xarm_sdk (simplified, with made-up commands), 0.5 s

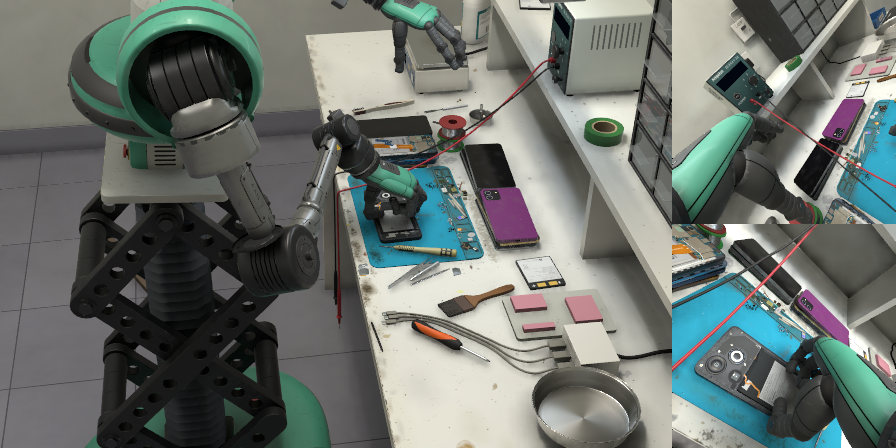R 357 55 770, 0 0 -100, 100 6 0, 20, tips 16 23 106, 17 72 108, 6 44 74, -10 40 66, -22 39 59. L 446 242 974, 25 -18 -95, -77 55 -31, 96, tips 15 12 123, 21 -106 124, 4 -106 125, -13 -107 122, -28 -104 102. Base. Camera 75 -1509 1888, 9 81 -58, 99 -12 -1
right.set_servo_cartesian([357.1, 55.0, 769.7, 179.8, 0.2, 93.6])
right.set_gripper_position(178)
right.move_thumb(16.4, 22.6, 106.2)
right.move_index(17.0, 71.6, 108.0)
right.move_middle(6.4, 43.6, 73.8)
right.move_ring(-10.1, 40.3, 66.1)
right.move_little(-21.7, 39.4, 59.4)
left.set_servo_cartesian([445.5, 241.7, 973.9, -162.1, 0.1, -125.5])
left.set_gripper_position(850)
left.move_thumb(15.1, 12.0, 123.1)
left.move_index(21.1, -105.7, 124.2)
left.move_middle(4.0, -106.2, 125.3)
left.move_ring(-12.5, -106.9, 121.5)
left.move_little(-28.1, -104.4, 102.2)
base.move(0.0, 0.0, 0.0)

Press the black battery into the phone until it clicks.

right.set_servo_cartesian([359.8, 56.1, 763.4, 179.8, 0.2, 93.6])
right.move_thumb(16.3, 22.5, 106.2)
right.move_index(17.1, 71.5, 107.9)
right.move_middle(6.4, 43.8, 73.2)
right.move_ring(-10.2, 40.6, 65.8)
right.move_little(-21.5, 39.4, 59.4)
left.set_servo_cartesian([445.6, 241.7, 973.8, -162.1, 0.1, -125.5])
left.move_index(21.1, -105.6, 124.2)
left.move_middle(3.9, -106.2, 125.3)
base.move(-0.1, 0.0, 0.0)
